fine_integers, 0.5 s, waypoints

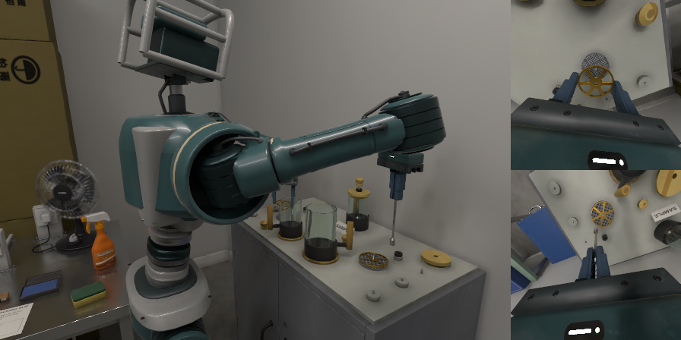R 543 -199 226, 0 0 -100, 18 98 0, 5. L 485 255 85, 0 0 -100, -74 67 0, 62. Base. Camera -146 -695 487, 46 86 -23, 88 -48 -2
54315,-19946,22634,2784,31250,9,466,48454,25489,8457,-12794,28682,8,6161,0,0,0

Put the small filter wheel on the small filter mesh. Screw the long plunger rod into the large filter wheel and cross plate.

51982,-16490,21106,-4195,31140,-14,33,48319,24957,5415,-12800,28683,-37,5219,-14,-2,0
